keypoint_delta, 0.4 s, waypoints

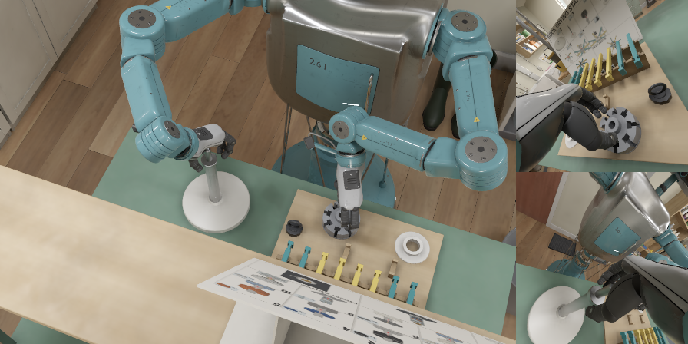R -133 1195 737, 1 100 0, 77 -1 63, 46, tips 15 16 125, 21 77 125, 4 77 125. L 164 1331 674, 0 100 0, -13 0 99, 41, tips 15 -18 124, 21 -75 125, 5 -75 125. Base. Camera 1400, -2 86 51, 100 2 0

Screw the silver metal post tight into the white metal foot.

R500499500501500491493501512t500500500i500500501m500499500 L500500500499500505500500496t500500500i500499500m500501500
